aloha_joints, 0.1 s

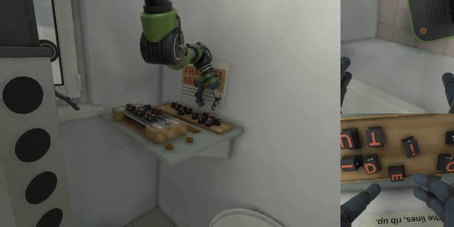R joints 0 13 80 -38 -101 -70, 551 -286 76, 13 -1 -99, 37 93 4, 46, tips 0 -33 146, 12 31 147, -12 31 147. L joints -22 -49 126 0 -97 2, 154 193 52, 32 -11 -94, -88 32 -34, 126, tips 0 75 145, 12 -74 147, -12 -74 147. Torso joints 791. Base. Camera -312 -472 309, 87 37 -31, 41 -91 4
[-0.387, -0.852, 2.201, 0.008, -1.697, 0.037, 1.00, 0.000, 0.075, 0.145, 0.012, -0.074, 0.147, -0.012, -0.074, 0.147, -0.006, 0.233, 1.397, -0.663, -1.761, -1.217, 0.37, 0.000, -0.033, 0.146, 0.012, 0.031, 0.147, -0.012, 0.031, 0.147, 0.791, 0.000, 0.000, 0.000]

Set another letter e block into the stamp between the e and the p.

[-0.387, -0.852, 2.201, 0.008, -1.697, 0.037, 1.00, 0.000, 0.075, 0.145, 0.012, -0.074, 0.147, -0.012, -0.074, 0.147, -0.008, 0.236, 1.392, -0.663, -1.759, -1.215, 0.37, 0.000, -0.033, 0.146, 0.012, 0.031, 0.147, -0.012, 0.031, 0.147, 0.791, 0.000, 0.000, 0.000]
